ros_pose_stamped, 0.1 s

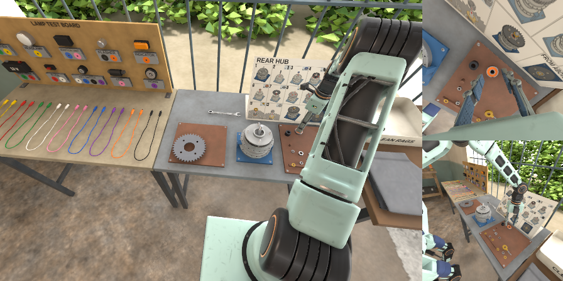R 581 -225 58, 0 0 -100, 83 -56 0, 50. Base. Camera -8 143 710, 57 6 -82, 11 -99 0
pose: {position: {x: 0.5810, y: -0.2253, z: 0.0575}, orientation: {x: -0.885, y: -0.467, z: -0.002, w: 0.002}}
gripper: {position: 0.0504}
base: {forward: 0.0000, left: 0.0000, turn_left: 0.000}

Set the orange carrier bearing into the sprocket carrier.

pose: {position: {x: 0.5809, y: -0.2244, z: 0.0495}, orientation: {x: -0.885, y: -0.466, z: -0.002, w: 0.002}}
base: {forward: 0.0000, left: 0.0001, turn_left: 0.000}
